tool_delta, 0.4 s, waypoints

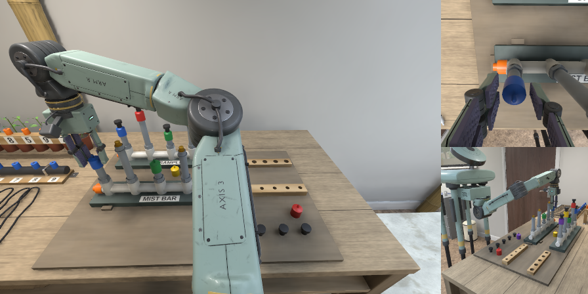R -351 316 394, 0 100 0, 100 0 3, 40. Base. Head 0 35. Camera 487, 0 58 81, 100 0 0

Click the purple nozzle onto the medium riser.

R489506451500500500500 B500500500 E501499
